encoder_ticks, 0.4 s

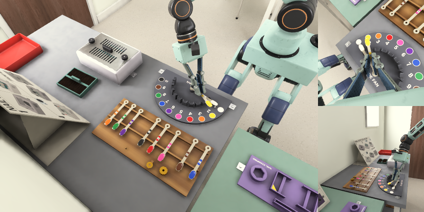R joints 84 31 49 118 8 49 -106, 383 -156 60, 18 47 -87, 89 -45 -6, 8. Torso joints 259. Base. Camera 860 30 667, -45 -35 -82, -59 81 -3
3001,2403,2603,3395,2135,2608,846,8,259,0,0,2048

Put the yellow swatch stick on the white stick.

2988,2424,2589,3401,2123,2582,847,0,259,0,0,2048
